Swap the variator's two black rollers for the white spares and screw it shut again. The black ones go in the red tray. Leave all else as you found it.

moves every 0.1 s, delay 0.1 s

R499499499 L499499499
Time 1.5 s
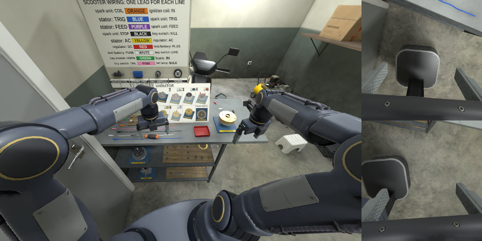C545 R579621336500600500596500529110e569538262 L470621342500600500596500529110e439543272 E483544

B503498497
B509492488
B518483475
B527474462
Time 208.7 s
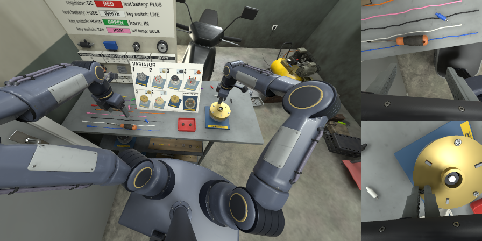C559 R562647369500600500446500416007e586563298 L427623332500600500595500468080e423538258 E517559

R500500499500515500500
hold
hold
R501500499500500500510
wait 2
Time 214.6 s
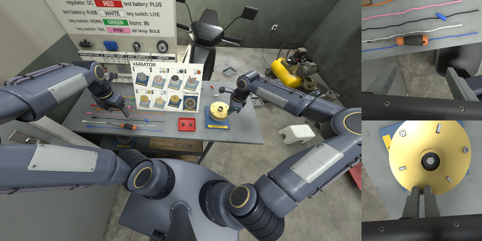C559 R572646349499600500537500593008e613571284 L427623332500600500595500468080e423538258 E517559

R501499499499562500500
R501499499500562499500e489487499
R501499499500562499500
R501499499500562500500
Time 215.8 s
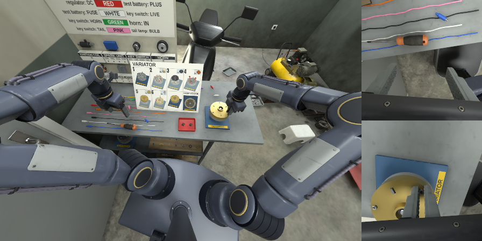C559 R572646349499600500505500400008e598555282 L427623332500600500595500468080e423538258 E517559

R501499499500537500508
R501499499500515500500
hold
R500499499500496500500
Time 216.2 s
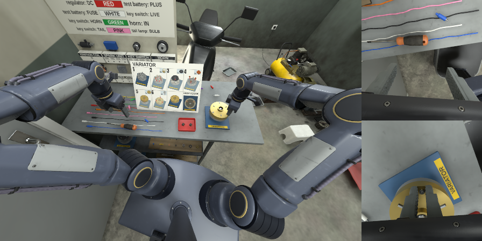C559 R572647349500600500451500413018e595553282 L427623332500600500595500468080e424538258 E517559

R500499499500475500500
R500498498500452500500
R500498498501439500500e514510500
R500499499500437500500
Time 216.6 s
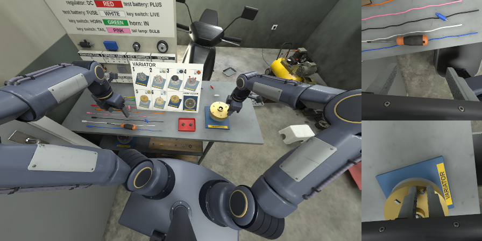C559 R572646349500600500472500404016e597554282 L427623332500600500595500468080e424538258 E517559

R500500499500437500500
R500499499500437500500e514512501
R500499499500438500500
R500500499500439500500
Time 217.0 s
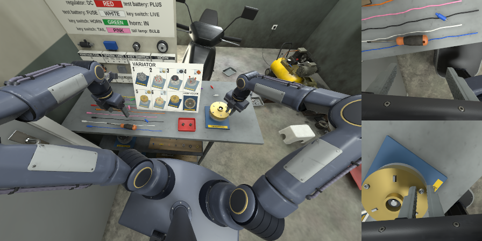C559 R572646349500600500559500419016e602558282 L427623332500600500595500468080e423538258 E517559

R499499499500437500500e513513502
R500499499500438500500
R501500499500439500500
R500500499500439500500e511514502
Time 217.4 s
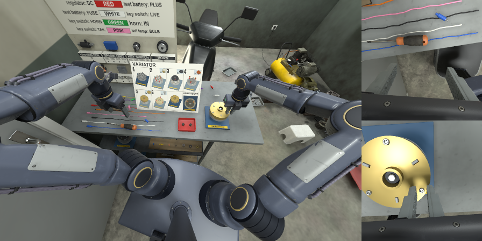C559 R572646349500600500600500507016e608564283 L427623332500600500595500468080e423538258 E517559

R500499499500437500500
R500499499500437500500
R500499499501437500500e510515502
R500500499501437500500
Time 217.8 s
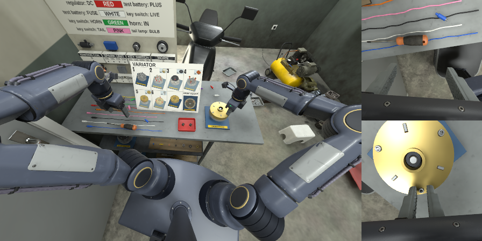C559 R572646349500600500558500581016e612569284 L427623332500600500595500468080e423538258 E517559

R500500499500439500500
R500499499500438499500e507515503
R500500499500437500500
R500501499500437500500
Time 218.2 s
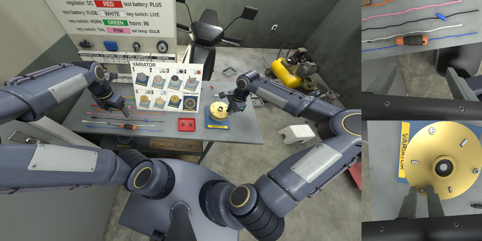C559 R572646349500600500483500599016e615575285 L427623332500600500595500468080e423538258 E517559

R500500499500437500500e507515503
R500500499501442500484
R501500499501462500500
R500500499500486500500
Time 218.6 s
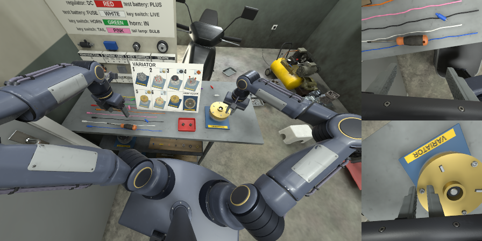C559 R572646349500600500408500539016e618581286 L427623332500600500595500468080e423538258 E517559

hold
hold
hold
R501500498500525500500e498497500
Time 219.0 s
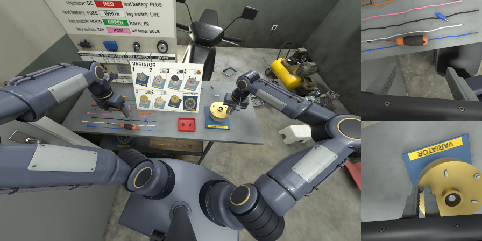C559 R572646349500600500404500527008e618582286 L427623332500600500595500468080e423538258 E517559

R501500498500550500500
R500500498500561500500e494487498
R500500498500563500500
R500500498499563500500e493487499
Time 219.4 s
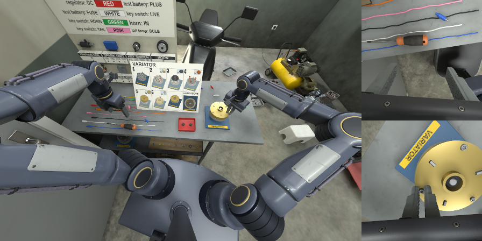C559 R572646349499600501442499581008e617578285 L427623332500600500595500468080e423538258 E517559

R500500498499562500500
R500500499499561500500e492488499
R500500499500561500500
R500500499500563500500e491487499
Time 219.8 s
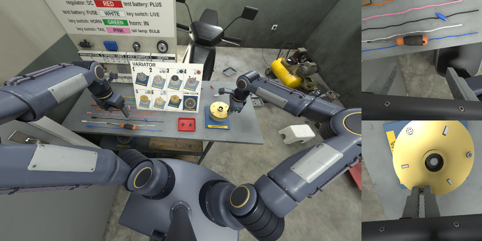C559 R572646349500600500528500596008e614572284 L427623332500600500595500468080e423538258 E517559

R500500499500562500500
R500500499500563500500
R501500499500562500500e490488499
R501500499500562500500
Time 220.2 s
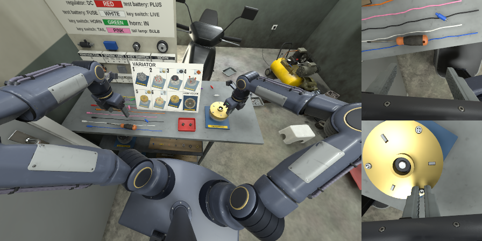C559 R572646349500600500588500548008e610566283 L427623332500600500595500468080e423538258 E517559

R501500499500561500500
R501500499500561500500e489489500
R501500499500563500500
R501500499500563500500
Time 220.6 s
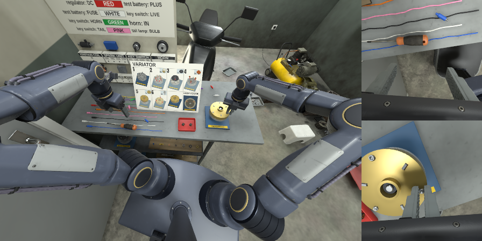C559 R572646349500600500587500451008e605561283 L427623332500600500595500468080e424538258 E517559

R501500499500562500500e488490499
R501500499500562500500
R501500499500561500500
R501500499500563500500e487491500
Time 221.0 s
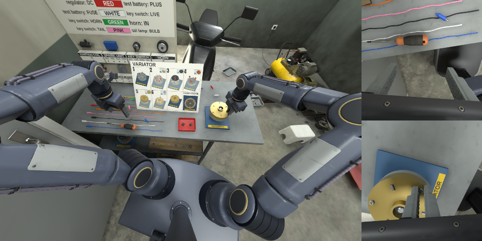C559 R572646349500600500517500402008e600556282 L427623332500600500595500468080e424538258 E517559

R501500499500559500510
R501500499500537500508
R501500499500515499500
hold
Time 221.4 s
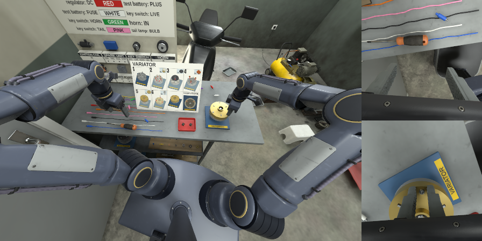C559 R572647349500600500452500412017e595553282 L427623332500600500595500468080e423538258 E517559

R500499499500496500500
R500498498500476500500
R500497499500454500500e512507500
R500498499500442500500
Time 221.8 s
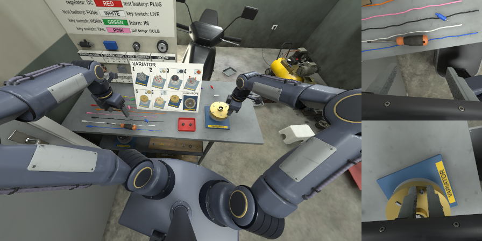C559 R572646349500600500473500404016e595553282 L427623332500600500595500468080e423538258 E517559

R501499499500441500500
R500500499500441500500e514511501
R500500499500440500500
R500500499500440500500
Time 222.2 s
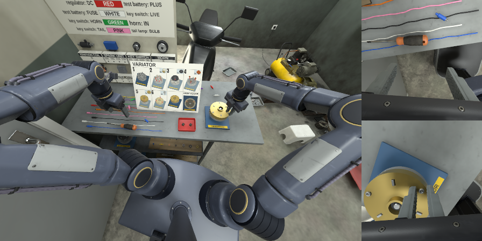C559 R572646349500600500546500411016e601557282 L427623332500600500595500468080e423538258 E517559

R500499499500439500500e512513501
R500499499500439500500
R501500499500440500500
R500500499500440500500e512513502
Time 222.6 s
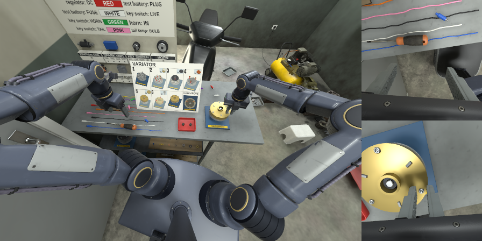C559 R572646349500600500597500477016e606562283 L427623332500600500595500468080e423538258 E517559

R500499499500440500500
R500500499500439500500
R500500499500440500500e510514502
R500500499500440500500
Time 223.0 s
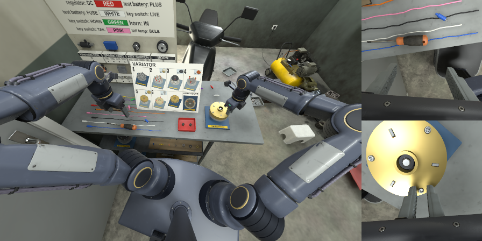C559 R572646349500600500573500568016e610567283 L427623332500600500595500468080e423538258 E517559

R500499499500440500500e510515502
R500499499501440500500
R500499499501440500500e508515502
R500500499500440499500
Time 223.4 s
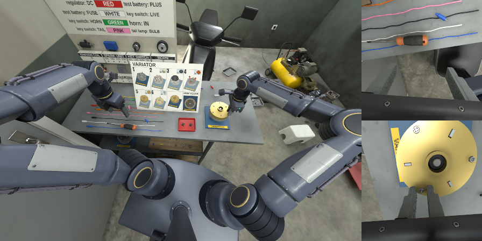C559 R572646349499600500506500600016e614573284 L427623332500600500595500468080e423538258 E517559

R500500499500440499500
R499500499500439500500e507515503
R500500499500440500500
R500501499500440500500
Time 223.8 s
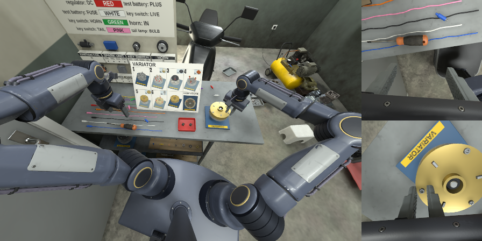C559 R572646349500600500421500561016e617579285 L427623332500600500595500468080e423538258 E517559

R500501499500444500484e505513502
R500500499500464500500
R500500499500487500500
R500499499
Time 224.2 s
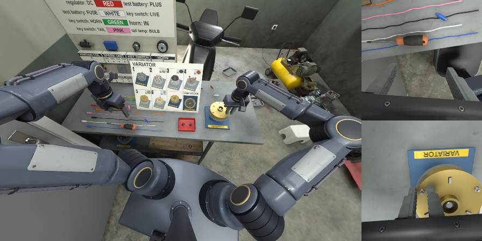C559 R572647349500600500400500501014e619584286 L427623332500600500595500468080e423538258 E517559

hold
hold
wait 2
R501499499500525500500
R501499499500550500500e497491498
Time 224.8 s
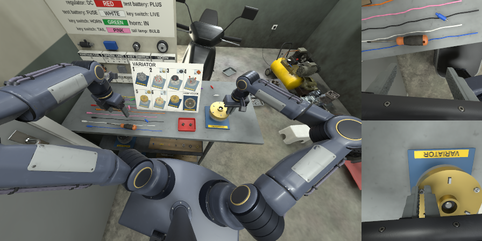C559 R572647349500600500400500501008e619584286 L427623332500600500595500468080e423538258 E517559

R501499499500562500500
R501499499500563500500e495487498
R501499499500564500500
R501499499500562499500e493486498
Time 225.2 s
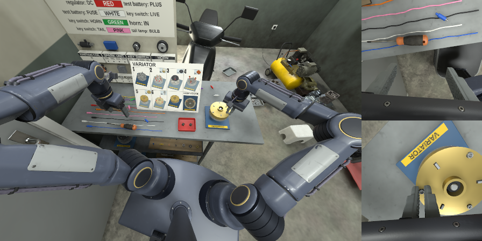C559 R572647349499600500422500563008e617579285 L427623332500600500595500468080e423538258 E517559

R501499499500563499500
R501499499500562500500e492487498
R501499499500564500500
R501499499500563500500e491486498
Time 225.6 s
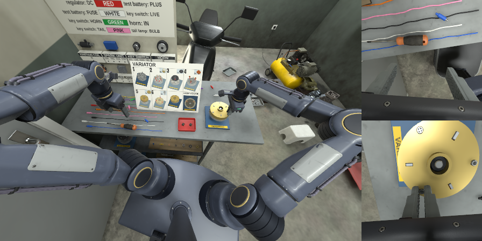C559 R572647349500600500512500599008e614573284 L427623332500600500595500468080e423538258 E517559

R501499499500562500500
R501499499500563500500e491487499
R501499499500564500500
R501499499500562500500
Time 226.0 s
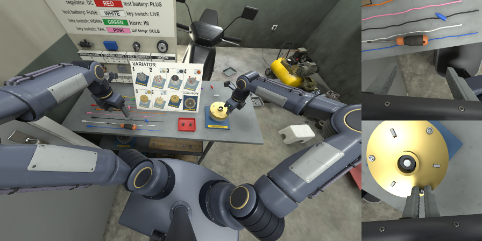C559 R572647349500600500586500551008e611567284 L427623332500600500595500468080e423538258 E517559

R501499499500563500500e488487499
R501499499500563500500
R501499499500562500500
R501499499500563500500e488489499
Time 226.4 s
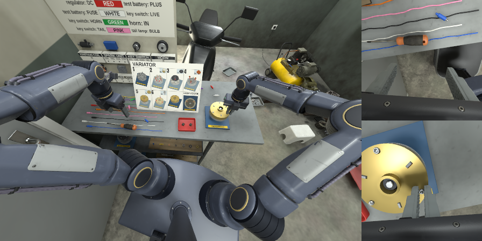C559 R572647349500600500594500466008e606562283 L427623332500600500595500468080e424538258 E517559

R501499499500561500500
R501499499500562500500
R501499499500562500500e487489500
R501499499500562500500
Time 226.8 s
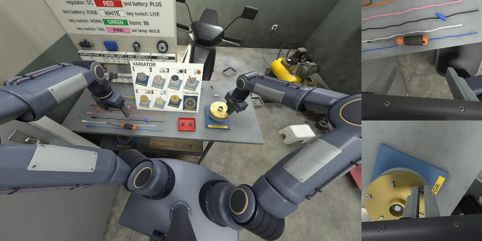C559 R572647349500600500541500409008e600557282 L427623332500600500595500468080e423538258 E517559

R501499499500563500500
R501499499500558500510e488492500
R501499499500537500508
R501499499500515500500
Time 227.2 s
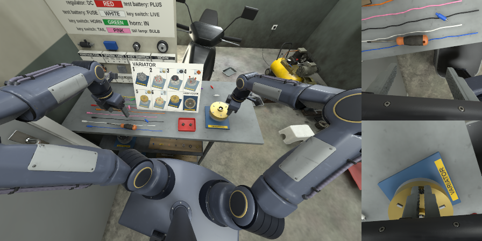C559 R572647349500600500455500411008e595553282 L427623332500600500595500468080e424538258 E517559

hold
R500499498500496499500
R499498498500474499500
R499497499500452500500
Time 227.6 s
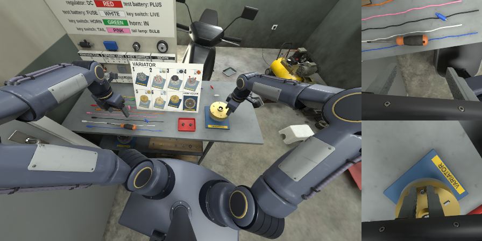C559 R572647349500600500437500422016e594552282 L427623332500600500595500468080e423538258 E517559

R500498499500441500500e515510500
R500499499500438500500
R500500499500438500500
R500499499500437500500e514512501
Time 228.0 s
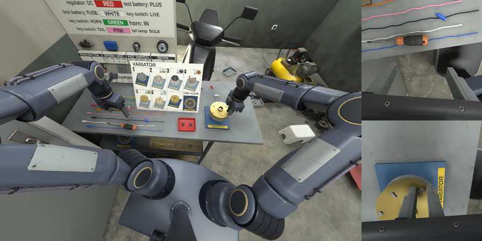C559 R572646349500600500509500400016e599556282 L427623332500600500595500468080e423538258 E517559

R500499499500436500500
R501500499500438500500
R500500499500438500500e512513502
R500499499500439500500
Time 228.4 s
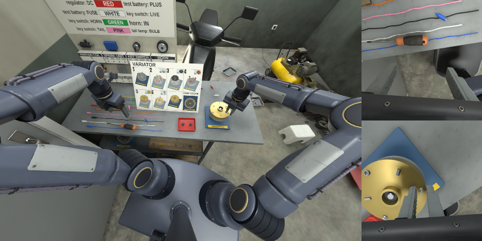C559 R572646349500600500584500446016e604560283 L427623332500600500595500468080e423538258 E517559

R500499499500438500500
R500499499500437500500e512514502
R500500499500437500500
R501500499500439499500e511515503
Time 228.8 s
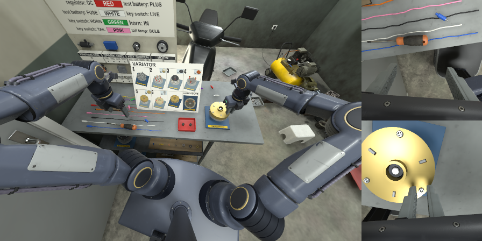C559 R572646349500600500595500532016e609566283 L427623332500600500595500468080e423538258 E517559

R500499499500438499500
R500499499500438500500
R500499499500437500500e509515502
R500500499500437500500
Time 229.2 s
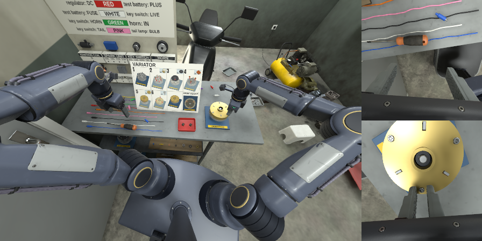C559 R572646349500600500535500594016e613571284 L427623332500600500595500468080e423538258 E517559

R500500499500438500500
R500499499500438500500e507515502
R500500499500438500500
R500500499500437500500e507516503
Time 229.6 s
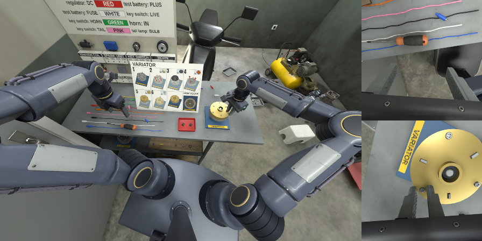C559 R572646349500600500449500586016e616577285 L427623332500600500595500468080e423538258 E517559

R500500499501438500500
R500501499500442500484e506514502
R500501499500463500500
R500500499500485500500
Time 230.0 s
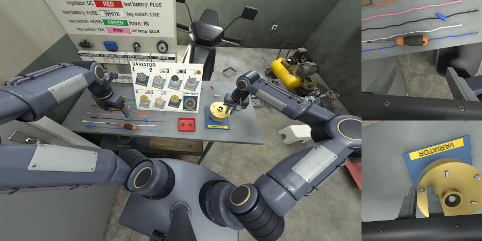C559 R572646349500600500401500515016e619583286 L427623332500600500595500468080e423538258 E517559

hold
hold
hold
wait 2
R501499499500525500500
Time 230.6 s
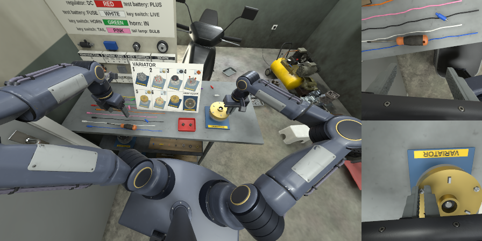C559 R572647349500600500400500502007e619584286 L427623332500600500595500468080e423538258 E517559

R501499499500550500500e496490498
R501499499500562500500
R501499499500563500500e495487498
R501499499500563500500
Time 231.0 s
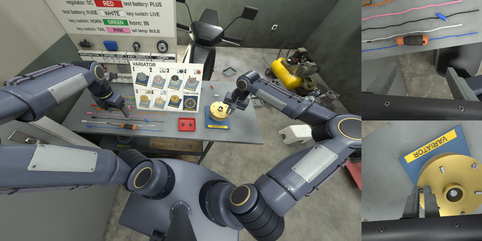C559 R572646349500600500416500555007e618580285 L427623332500600500595500468080e423538258 E517559

R501499499500562500500e493486498
R501499499500564500500
R501499499500563500500e492487498
R501499499500563500500
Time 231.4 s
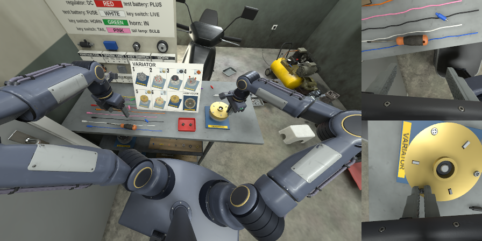C559 R572646349499600500491500600007e615574284 L427623332500600500595500468080e423538258 E517559

R501499499499562500500
R501499499499562500500e491486499
R501499499500562499500
R501499499500563499500e490487499
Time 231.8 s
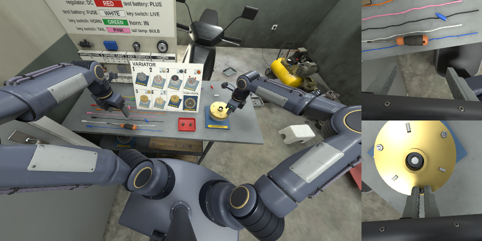C559 R572646349499600500572500570007e612569284 L427623332500600500595500468080e423538258 E517559

R501499499500562500500
R501499499500563500500
R501499499500562500500e489488499
R501499499500563500500
